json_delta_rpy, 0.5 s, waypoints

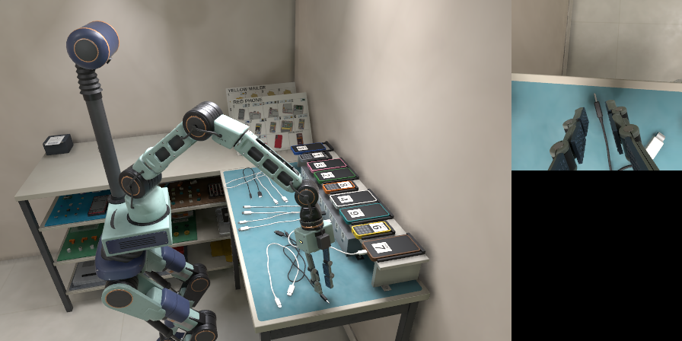R 528 -416 57, 9 -31 -94, -96 -28 0, 28. Base. Camera 191 -1113 871, 18 85 -49, 97 -23 -4

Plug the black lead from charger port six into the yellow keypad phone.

{"arm": {"position": {"x": -0.8, "y": 0.3, "z": -19.7}, "rotation": {"roll": -0.5, "pitch": 0.2, "yaw": -0.5}, "grip": 0.15}}
